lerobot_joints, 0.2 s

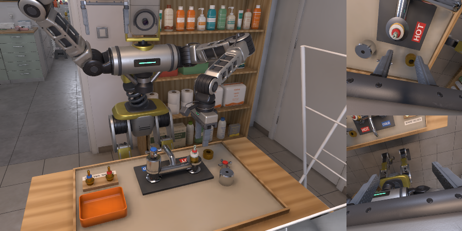R joints 159 37 -108 90 -34 115 -123, 291 -177 1328, 0 0 -100, 0 -100 0, 110. L joints 111 25 -118 93 -71 72 151, 465 102 966, 0 0 -100, -100 -1 0, 47. Torso joints 414. Base. Camera 1138 -274 1437, -84 33 -44, 35 94 2
{"right_j1.pos": 159.1, "right_j2.pos": 36.6, "right_j3.pos": -107.8, "right_j4.pos": 89.6, "right_j5.pos": -34.2, "right_j6.pos": 115.2, "right_j7.pos": -122.8, "right_grip.pos": 100, "left_j1.pos": 111.3, "left_j2.pos": 24.8, "left_j3.pos": -117.7, "left_j4.pos": 92.8, "left_j5.pos": -70.6, "left_j6.pos": 71.7, "left_j7.pos": 150.8, "left_grip.pos": 42, "t1.pos": 413.7, "forward.pos": 0.0, "left.pos": 0.0, "turn_left.pos": 0.0}

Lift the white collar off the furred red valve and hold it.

{"right_j1.pos": 159.1, "right_j2.pos": 36.6, "right_j3.pos": -107.8, "right_j4.pos": 89.5, "right_j5.pos": -34.2, "right_j6.pos": 115.2, "right_j7.pos": -122.7, "right_grip.pos": 100, "left_j1.pos": 110.7, "left_j2.pos": 18.9, "left_j3.pos": -115.0, "left_j4.pos": 84.5, "left_j5.pos": -68.0, "left_j6.pos": 75.1, "left_j7.pos": 146.6, "left_grip.pos": 42, "t1.pos": 413.7, "forward.pos": -0.2, "left.pos": 0.0, "turn_left.pos": 0.0}
